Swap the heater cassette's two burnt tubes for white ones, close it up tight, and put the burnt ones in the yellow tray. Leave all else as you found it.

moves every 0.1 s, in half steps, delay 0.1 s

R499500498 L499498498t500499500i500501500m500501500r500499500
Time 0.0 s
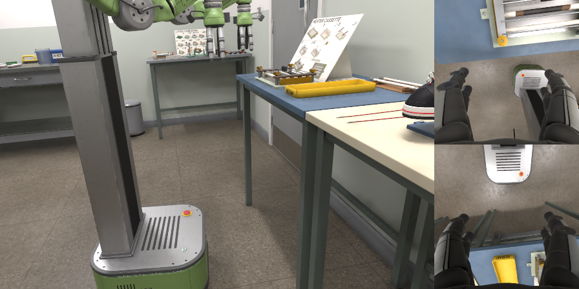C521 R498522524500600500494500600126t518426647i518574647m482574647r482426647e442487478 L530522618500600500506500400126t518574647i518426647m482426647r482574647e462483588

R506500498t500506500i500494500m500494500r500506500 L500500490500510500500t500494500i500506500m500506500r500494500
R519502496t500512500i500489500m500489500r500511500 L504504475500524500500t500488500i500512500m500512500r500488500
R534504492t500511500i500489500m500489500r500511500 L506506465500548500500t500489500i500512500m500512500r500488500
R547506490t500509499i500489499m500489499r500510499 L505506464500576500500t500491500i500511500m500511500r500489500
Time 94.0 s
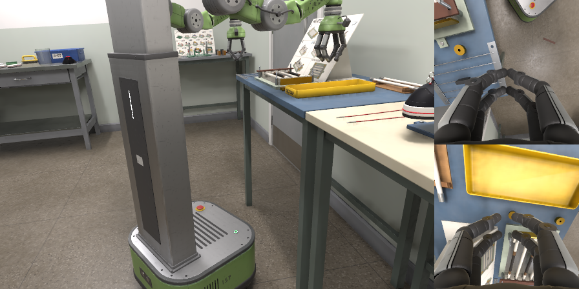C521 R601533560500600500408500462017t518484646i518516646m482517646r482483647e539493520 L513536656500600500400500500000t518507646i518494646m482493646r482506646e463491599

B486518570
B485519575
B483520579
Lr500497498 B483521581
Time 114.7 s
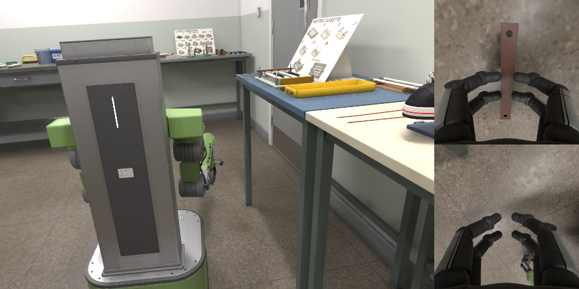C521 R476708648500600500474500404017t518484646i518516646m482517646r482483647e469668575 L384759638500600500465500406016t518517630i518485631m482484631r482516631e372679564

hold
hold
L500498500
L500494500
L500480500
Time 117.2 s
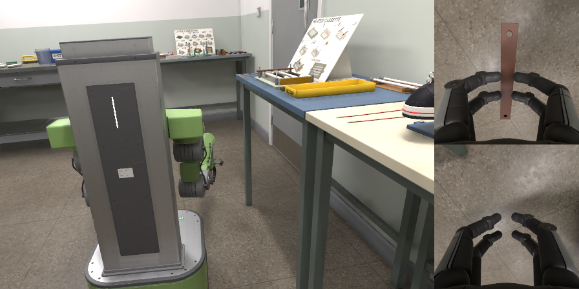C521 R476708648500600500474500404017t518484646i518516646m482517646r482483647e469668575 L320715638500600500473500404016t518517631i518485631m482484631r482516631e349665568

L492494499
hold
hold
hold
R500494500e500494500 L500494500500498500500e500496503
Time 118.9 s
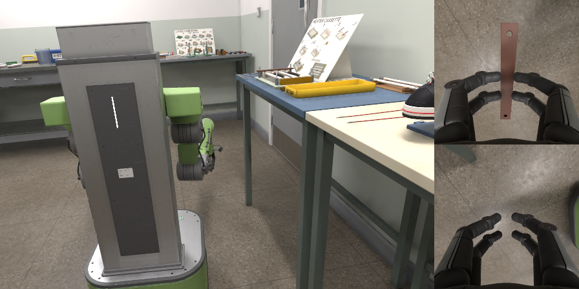C521 R476685648500600500474500404017t518484646i518516646m482517646r482483647e469645575 L317691638500600500474500404016t518517631i518485631m482484631r482516631e348642569

R502454499e501458502 L502454499e501456502
R500458500e500458500 L502456499e500458500
R500458500e500458500 L500456500e500458503
R499458498e500460500 L500458500e500458503
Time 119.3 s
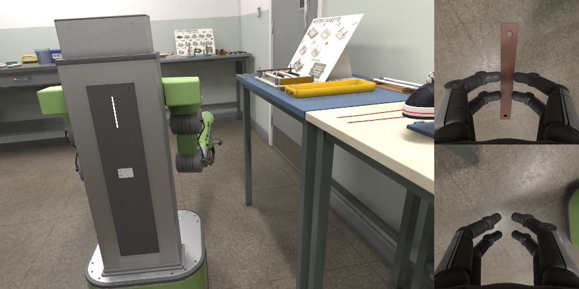C521 R476675648500600500474500404017t518484646i518516646m482517646r482483647e469636575 L317682638500600500474500404016t518517631i518485631m482484631r482516631e348633569

R500454497e500458500 L500456500e498458501
R502458499e501458502 L502458499e500458500
R500456500e501458502 L500454497e500458500
R500458500e500458503 L500456497e500460500
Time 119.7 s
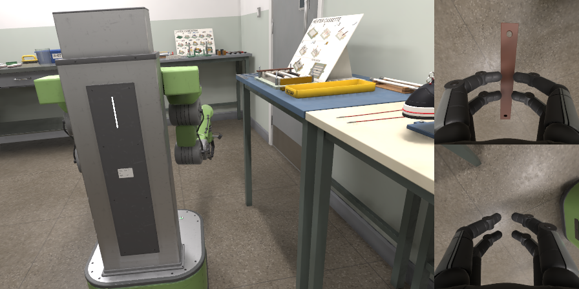C521 R476666648500600500474500404017t518484646i518516646m482517646r482483647e469627575 L318673638500600500474500404016t518517631i518485631m482484631r482516631e349624568

R500458500e500460500 L500458500e500460503
R502462499e500462500 L500462500e500460503
R500460497e500462500 L500460500e500460503
R500460497e500462500 L500458500e498460501
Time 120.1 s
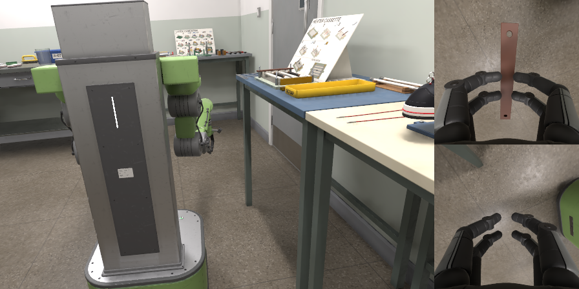C521 R476658648500600500474500404017t518484646i518516646m482517646r482483647e469618575 L317664638500600500474500404016t518517631i518485631m482484631r482516631e348615569

R500458500e500460503 L502458499e500460500
R500458500e500460503 L500458497e500460500
R500458500e500460503 L499458498e498460501
R500462497e500462500 L500460500e500462503
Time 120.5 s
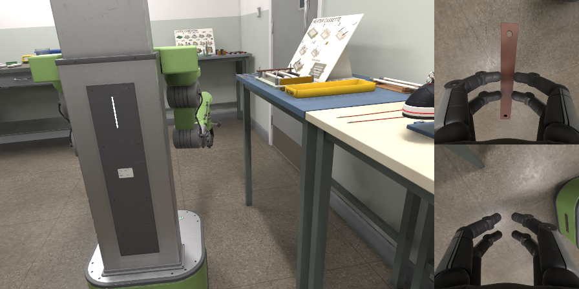C521 R476649648500600500473500404017t518484646i518516646m482517646r482483647e469610575 L317655638500600500474500404016t518517631i518485631m482484631r482516631e348607568

R500460500e500462500 L500460500e500462503
R500460500e500462503 L502460499e501462502
R500462500e501462502 L500462497e500462500
R500462497e500464500 L502462499e500462500
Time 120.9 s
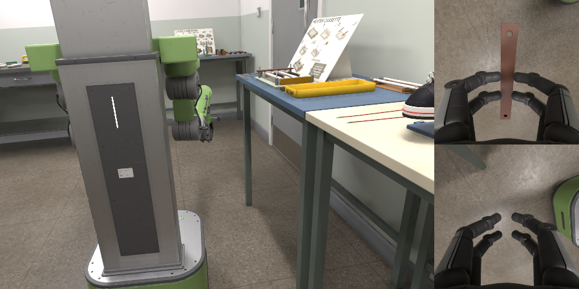C521 R476641648500600500474500404017t518484646i518516646m482517646r482483647e469602575 L317647638500600500474500404016t518517631i518485631m482484631r482516631e349599568

R500462497e500464500 L500462500e500462503
R502466499e500466500 L500464500e500464503
R500474500e500470500 L499472498e500470500
R499482498e500478500 L500482497e500478500
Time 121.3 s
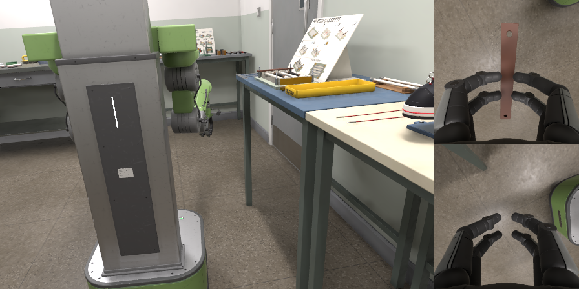C521 R476634648500600500473500404017t518484646i518516646m482517646r482483647e469594575 L317640638500600500474500404016t518517631i518485631m482484631r482516631e348591568

R500490497e500490500 L500490497e500488500
Le500496503
hold
hold
hold
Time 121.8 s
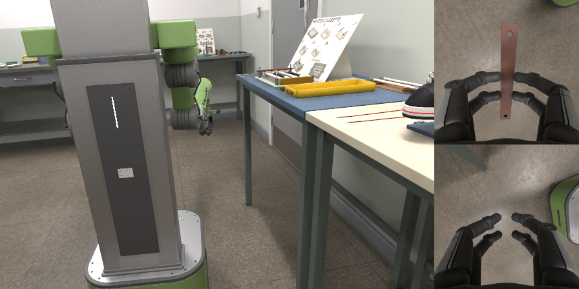C521 R476633648500600500474500404017t518484646i518516646m482517646r482483647e469593575 L317639638500600500474500404016t518517631i518485631m482484631r482516631e349590568

R500496500e501496502 L502496499e500498500
R500490500e500492503 L500490500e500492500
R500484500e500486500 L500484500e498486501
R500478497e500480500 L500476500e500480500
R500472497e500474503 L500470497e500474503
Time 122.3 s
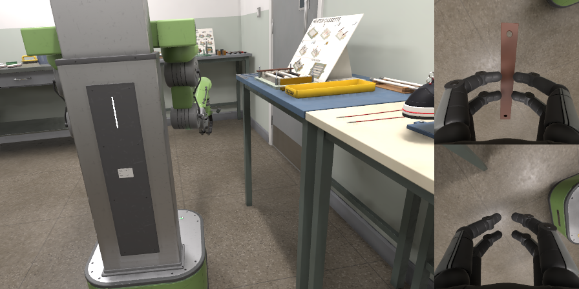C521 R476631648500600500474500404017t518484646i518516646m482517646r482483647e469590575 L317637638500600500474500404016t518517631i518485631m482484631r482516631e349587568

R500464500e500470503 L500464497e500470503
R500458500e501464504 L500460497e500466503
R502458499e500462503 L500458500e500462503
R500460497e501462502 L500460500e500462503
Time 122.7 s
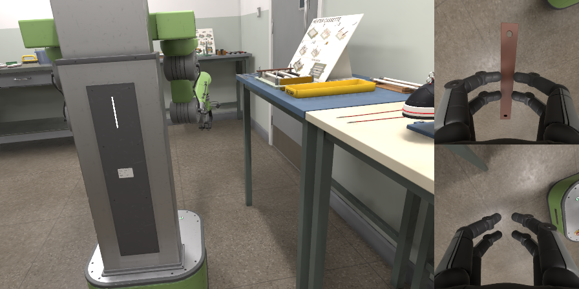C521 R476623648500600500474500404017t518484646i518516646m482517646r482483647e469583575 L317629638500600500474500404016t518517631i518485631m482484631r482516631e348580568

R500464497e500464500 L502462499e500464503
R499462498e500464503 L502460499e500462503
R500462500e500464503 L502460499e500462503
R502464499e500464503 L499464498e500464503
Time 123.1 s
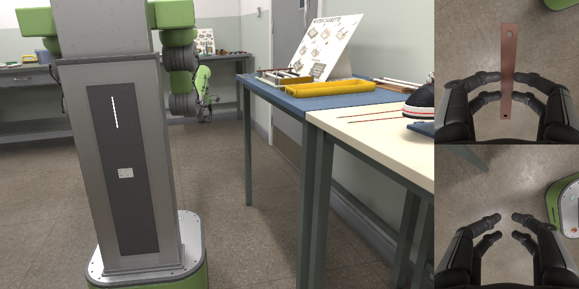C521 R476615648500600500473500404017t518484646i518516646m482517646r482483647e469575575 L318621638500600500474500404016t518517631i518485631m482484631r482516631e348572568

R502466499e501466502 L499466498e500466503
R500464497e501466502 L502464499e500466503
R499464498e500466503 L502464499e500466503
R500464500e500466503 L502464499e500466503
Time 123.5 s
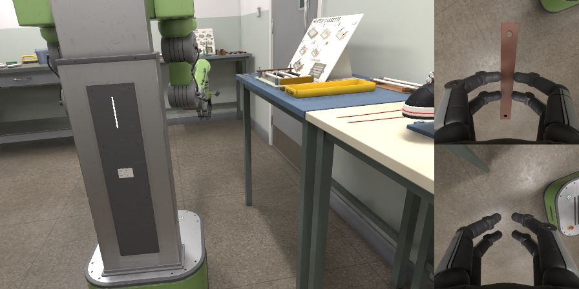C521 R476607648500600500473500404017t518484646i518516646m482517646r482483647e469567575 L318614638500600500474500404016t518517631i518485631m482484631r482516631e348564568

R502466499e500466503 L499466498e500466503
R500464497e501466502 L499464498e500466503
R500466497e500468500 L500464497e500466503
R500464500e500466503 L502462499m500505498r500492495e500466503
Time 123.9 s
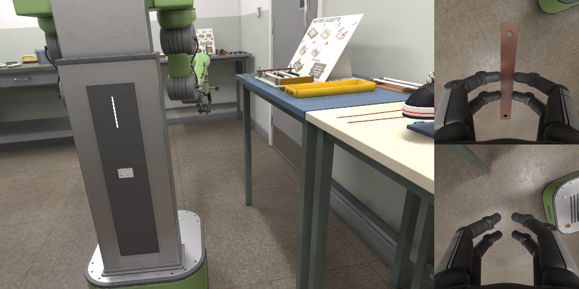C521 R476600648500600500473500404017t518484646i518516646m482517646r482483647e469560575 L317606638500600500474500404016t518517631i518485631m482484631r482516631e348557568

R502466499e500466503 L502466499e500466503
R502466499e501466502 L502466499e500466503
R500464497e501466502 L500464497e500464503
R499464498e500466503 L500464497e500464503
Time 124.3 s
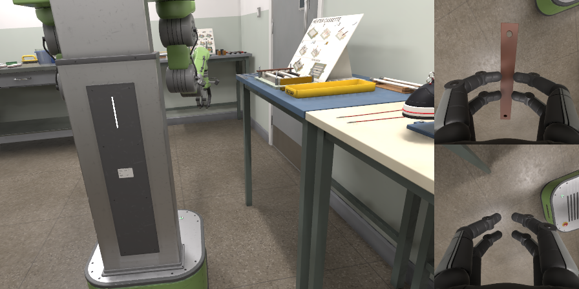C521 R476593648500600500474500404017t518484646i518516646m482517646r482483647e469553575 L318599638500600500474500404016t518517630i518485631m482484631r482516631e349550568

R499466498e500466503 L499466498e500466503
R500464497e500466503 L500464500e500466503
R502464499e501466502 L502462499e500466503
R502466499e500466503 L502464499e500466503
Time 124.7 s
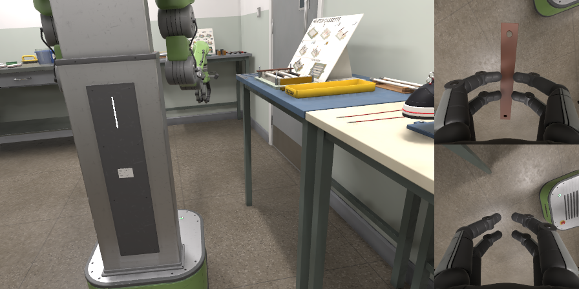C521 R476585648500600500473500404017t518484646i518516646m482517646r482483647e469545575 L317592638500600500474500404016t518517630i518485631m482484631r482516631e348542568

R500466497e500468503 L500466497e500466503
R500466497e500468503 L500466497e500468503
R500466500e500468503 L500466497e500468503
R500468500e500468503 L502468499e500468503
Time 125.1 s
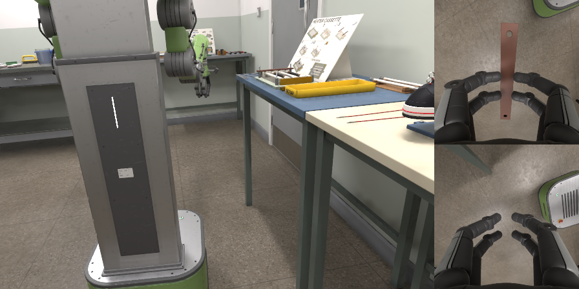C521 R476578648500600500474500404017t518484646i518516646m482517646r482483647e469538575 L317585638500600500474500404016t518517630i518485631m482484631r482516631e348535568

R500468497e500468503 L500468500e500468503
R500468497e500468500 L500468497e500468503
R502466499e500468503 L500466497e500466503
R502466499e500468503 L502466499e500468503
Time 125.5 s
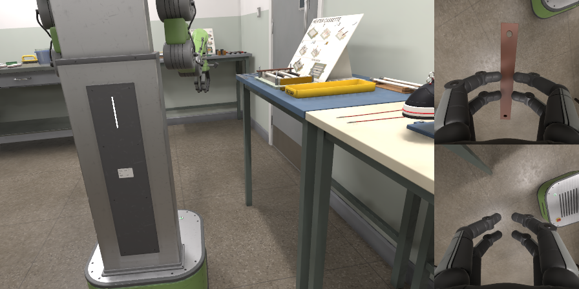C521 R476572648500600500474500404017t518484646i518516646m482517646r482483647e469532575 L317578638500600500474500404016t518517630i518485631m482484631r482516631e349528568

R500468497e500470503 L502468499e500470503
R500470497e500470503 L499468498e500470503
R499468498e500470503 L499468498e500470503
R500468497e500470503 L500468497e500470503
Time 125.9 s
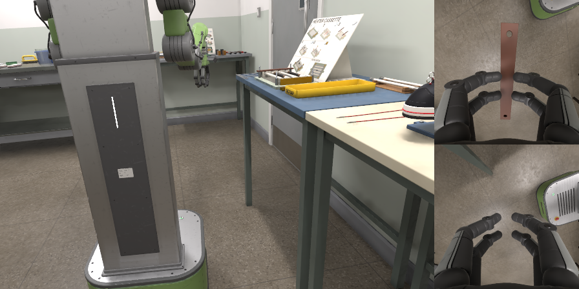C521 R476565648500600500474500404017t518484646i518516646m482517646r482483647e469525575 L317571638500600500474500404016t518517630i518485631m482484631r482516631e348522568

R502468499e500470503 L502468499e500470503
R502470499e500470503 L502470499e500470503
R500468500e500470503 L502468499e500468503
R500468497e500470503 L500468497e500468503
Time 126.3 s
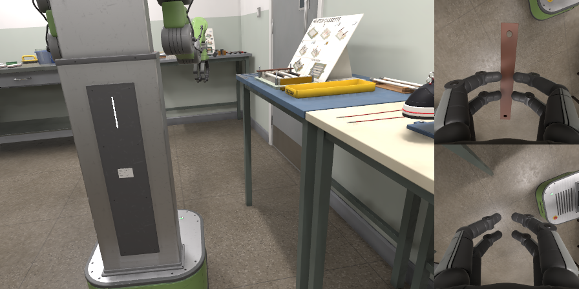C521 R476559648500600500474500404017t518484646i518516646m482517646r482483647e469519575 L317565638500600500474500404016t518517630i518485631m482484631r482516631e349516568

R500468497e500468503 L500466497e500468503
R500468497e500468503 L500466497e500468503
R500466497e500468503 L500466497e500468503
R502468499e500470503 L500468497e498468501
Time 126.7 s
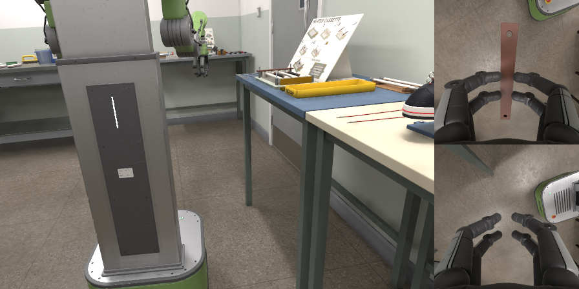C521 R476552648500600500474500404017t518484646i518516646m482517646r482483647e469512575 L317558638500600500474500404016t518517630i518485631m482484631r482516631e348509568

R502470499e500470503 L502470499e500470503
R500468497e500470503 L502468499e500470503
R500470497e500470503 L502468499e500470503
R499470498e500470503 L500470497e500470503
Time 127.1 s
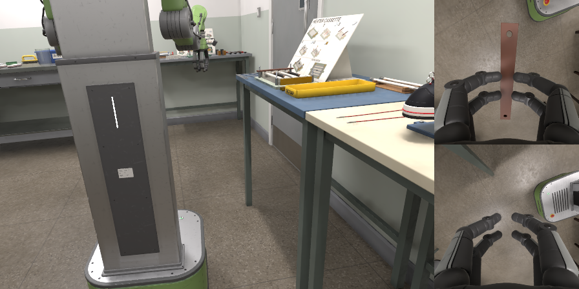C521 R476545648500600500473500404017t518484646i518516646m482517646r482483647e469505575 L317551638500600500474500404016t518517630i518485631m482484631r482516631e349502568

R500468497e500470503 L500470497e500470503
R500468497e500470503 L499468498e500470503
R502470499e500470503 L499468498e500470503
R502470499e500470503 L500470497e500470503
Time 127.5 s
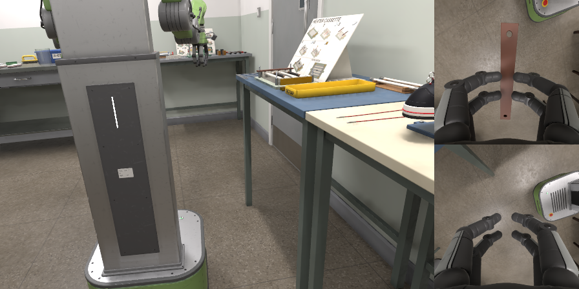C521 R476539648500600500474500404017t518484646i518516646m482517646r482483647e469499575 L317545638500600500474500404013t518516630i518487630m482486631r482513629e348496568

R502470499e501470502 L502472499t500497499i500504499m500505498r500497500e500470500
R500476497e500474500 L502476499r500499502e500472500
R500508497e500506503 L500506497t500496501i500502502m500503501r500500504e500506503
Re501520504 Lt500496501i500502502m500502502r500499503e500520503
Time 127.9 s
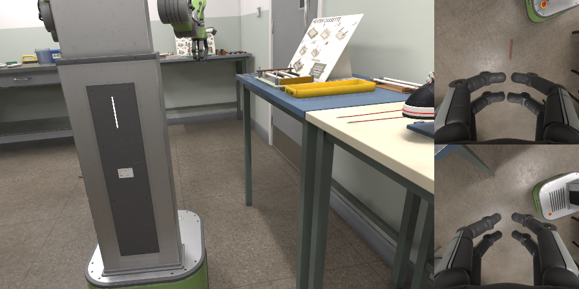C521 R476534648500600500473500404017t518484646i518516646m482517646r482483647e469495575 L317540638500600500474500404005t518513629i518492628m482491628r482509628e349492568

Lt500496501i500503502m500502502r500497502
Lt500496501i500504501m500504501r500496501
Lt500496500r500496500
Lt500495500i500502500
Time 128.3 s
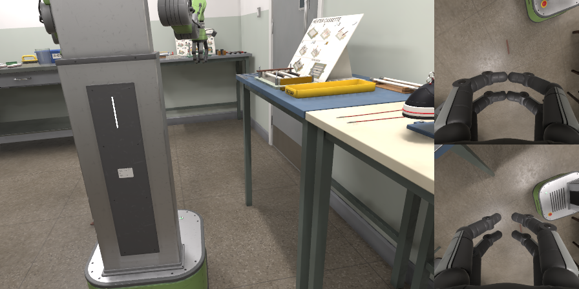C521 R476536649500600500474500404017t518484646i518516646m482517646r482483647e469497575 L317543638500600500474500404000t518508631i518494631m482493631r482507631e349494568

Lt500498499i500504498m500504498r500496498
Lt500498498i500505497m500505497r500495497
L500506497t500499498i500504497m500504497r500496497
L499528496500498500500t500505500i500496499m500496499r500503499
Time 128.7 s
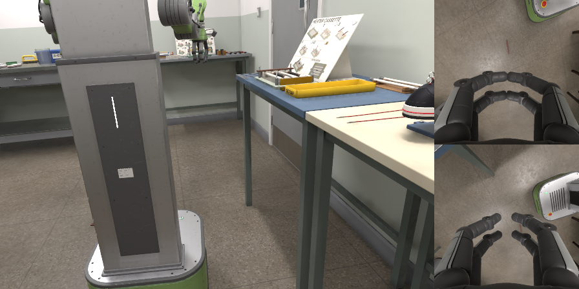C521 R476536648500600500474500404017t518484646i518516646m482517646r482483647e469497575 L317543638500600500474500404000t518507631i518495631m482494631r482506631e349494568

L498552494500494500500t500513500i500486500m500486500r500513500
L497574492500490500500t500516502i500481500m500482500r500518500
L497586490500488500500t500513501r500515500
L497594490501486502500
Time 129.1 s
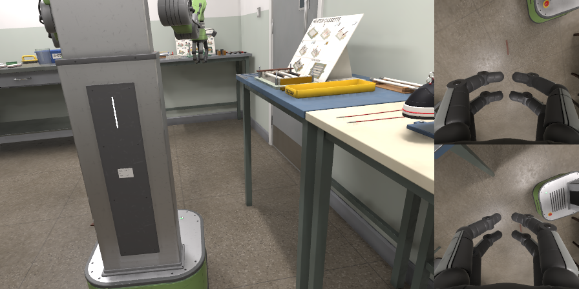C521 R476536648500600500474500404017t518484646i518516646m482517646r482483647e469497575 L317556637500600499479499402024t518521632i518481631m482481631r482519631e349500567

L497594490503486500500
L498590491503486500500t500500499
L498580491501488502500
L498564494501492502500
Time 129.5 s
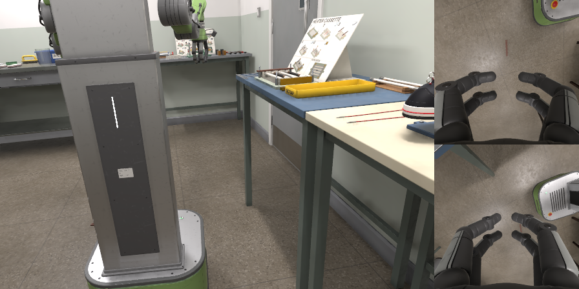C521 R476536648500600500474500404017t518484646i518516646m482517646r482483647e469497575 L316576635501600499489499401033t518525631i518476631m482476631r482524631e349505566

L499544496503494500500
L500518497
hold
hold
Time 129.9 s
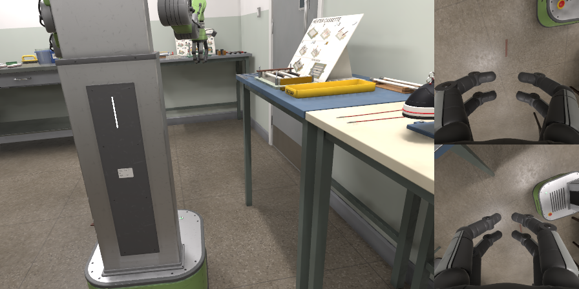C521 R476536648500600500474500404017t518484646i518516646m482517646r482483647e469497575 L316584634500600500493500400033t518525631i518476631m482476631r482524631e348507566

hold
hold
hold
R500500497 L499502498
R500506497e500508503 L500506497e500512503
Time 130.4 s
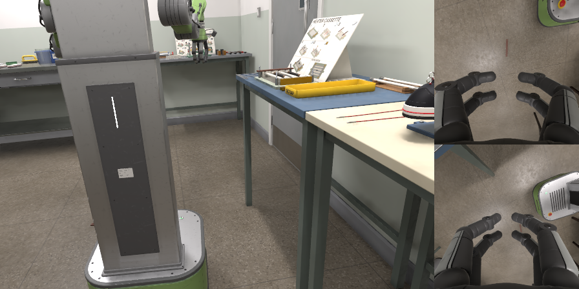C521 R476536648500600500474500404017t518484646i518516646m482517646r482483647e469497575 L316584634500600500493500400033t518525631i518476631m482476631r482524631e348507566

R500514497e500514503 L502512499e500520503
R502520499e500522503 L502520499e500524503
R500524500e501526504 L500526500e498526504
R502532499e500534503 L500532497e500534503
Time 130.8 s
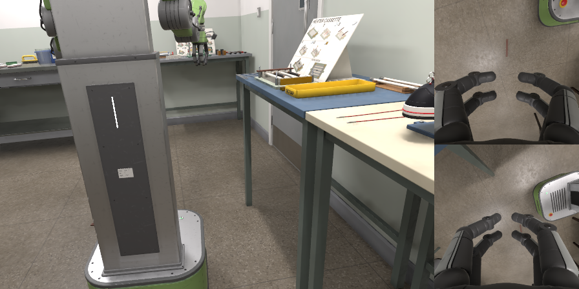C521 R476541648500600500474500404017t518484646i518516646m482517646r482483647e469501575 L316589635500600500493500400033t518525631i518476631m482476631r482524631e348512566

R500538497e500540503 L500538497e500540503
R500544497e500544503 L500544497e500544503
R500548497e500548503 L500548497e498546504
R502554499e500552503 L502552499e499546506
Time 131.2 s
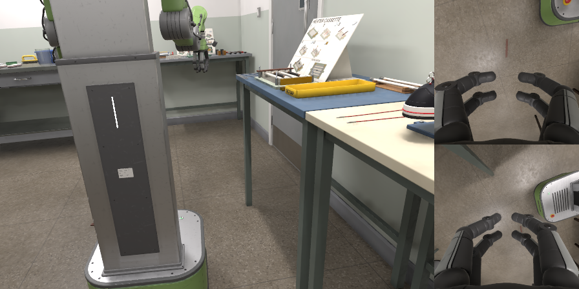C521 R476551648500600500474500404017t518484646i518516646m482517646r482483647e469511575 L316598634500600500493500400033t518525631i518476631m482476631r482524631e348521566

R500550500e500550503 L502550499e499546506
R499546498e500546503 L502546499e500546503
R500544497e500546503 L500544500e500544503
R500544497e501546502 L500544497e500544503
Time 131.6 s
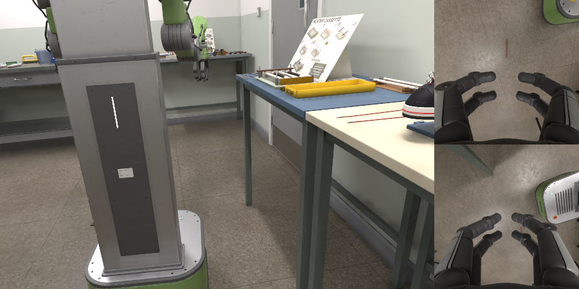C521 R476562648500600500474500404017t518484646i518516646m482517646r482483647e469522575 L316609634500600500493500400033t518525631i518476631m482476631r482524631e348531566

R502542499e500544503 L500542497e500544503
R502542499e500542503 L500540497e500544503
R500544497e500544503 L500542500e498544504
R500544497e500546503 L500544500e498544504
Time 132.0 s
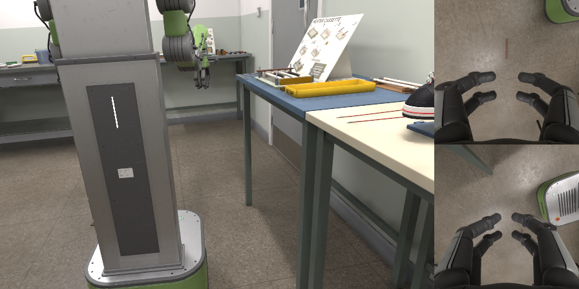C521 R476571648500600500474500404017t518484646i518516646m482517646r482483647e469531575 L316619634500600500493500400033t518525631i518476631m482476631r482524631e348541566

R500544497e500546503 L502544499e500544503
R502540499e500542503 L500542497e500544503
R500542500e500542503 L500542497e500544503
R499542498e500544503 L500540500e500544503
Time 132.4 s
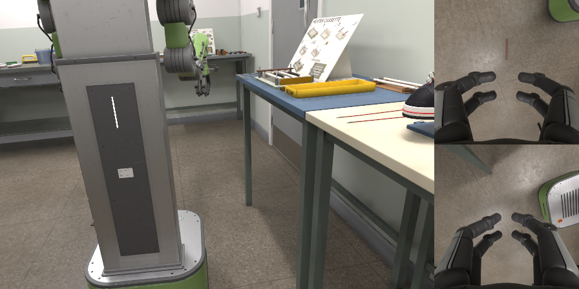C521 R476581648500600500474500404017t518484646i518516646m482517646r482483647e469541575 L316628634500600500493500400033t518525631i518476631m482476631r482524631e348550566

R500544497e500546503 L500542500e500544503
R502544499e501546502 L502544499e500544503
R502542499e500544503 L500544497e500544503
R500542497e500544503 L500544497e500544503
